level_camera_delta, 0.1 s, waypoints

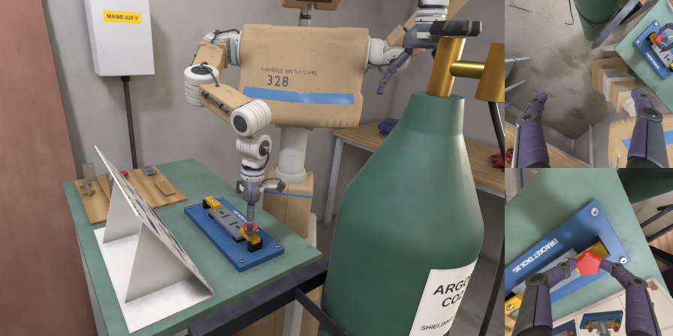R 13 480 729, 0 100 0, -3 0 -100, 32, tips 0 -25 146, 0 24 146. L 393 106 769, 0 100 0, -98 0 18, 126, tips 0 75 146, 0 -74 147. Base. Camera 560, 2 39 92, 100 -4 0

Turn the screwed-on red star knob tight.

R500499500500507500502t500498500i500502500 L500500500500500500500 B500500500
